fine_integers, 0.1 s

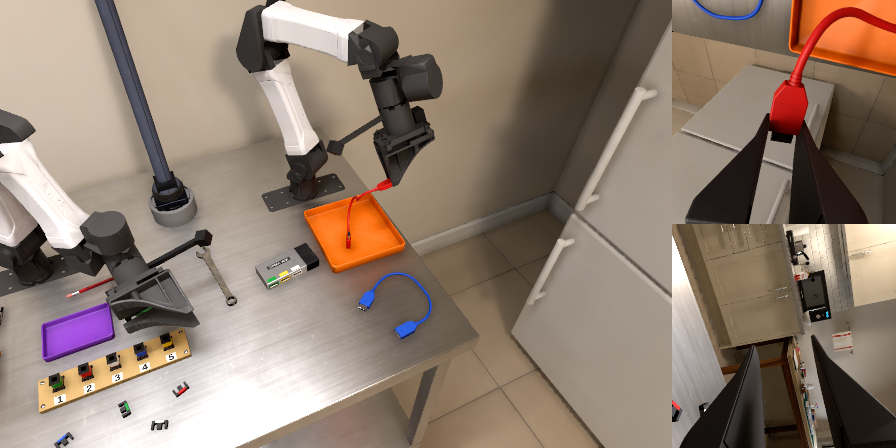R 398 -25 961, 98 22 -3, 3 -2 100, 39. L 278 408 995, 35 21 -91, -93 17 -32, 21. Camera 871 10 1601, -63 29 -72, 42 91 0
39751,-2503,96094,11406,13808,13766,3934,27821,40751,99533,-17886,20566,-974,2082

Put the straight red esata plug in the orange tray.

39755,-2502,96096,11417,13785,13757,3934,29044,41075,96158,-19255,20923,-557,1611
